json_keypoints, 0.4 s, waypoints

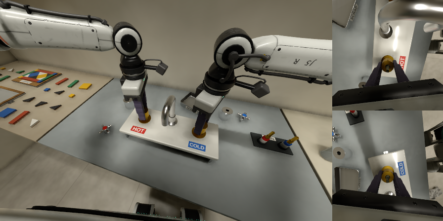R 395 -99 109, 0 0 -100, -82 57 0, 40. L 445 125 109, 0 0 -100, -100 -4 0, 40. Base. Camera 150 7 442, 69 6 -73, 9 -100 0
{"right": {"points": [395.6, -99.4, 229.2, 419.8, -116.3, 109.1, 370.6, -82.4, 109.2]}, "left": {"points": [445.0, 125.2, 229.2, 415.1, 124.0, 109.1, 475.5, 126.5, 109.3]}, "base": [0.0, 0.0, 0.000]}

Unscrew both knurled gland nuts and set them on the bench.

{"right": {"points": [395.5, -99.7, 229.2, 406.8, -136.1, 109.1, 383.9, -62.9, 109.3]}, "left": {"points": [444.6, 123.9, 229.3, 413.6, 147.3, 109.3, 476.2, 101.8, 109.3]}, "base": [-0.1, 0.0, 0.000]}
